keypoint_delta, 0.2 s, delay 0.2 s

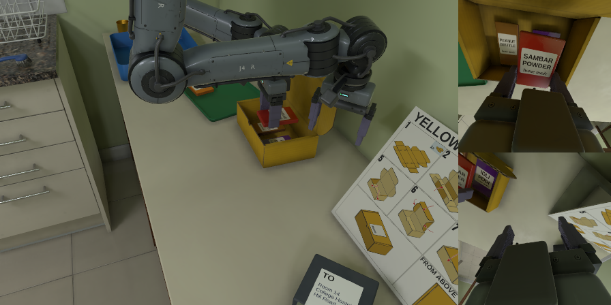R 228 462 646, -2 100 9, 88 6 -48, 94. L 105 553 844, 0 100 1, 23 1 -97, 69. Base. Camera 1461, -1 63 78, 100 1 0

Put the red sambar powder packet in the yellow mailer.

R500500500500500500500500501 L506571482504500503497501492 B500500500
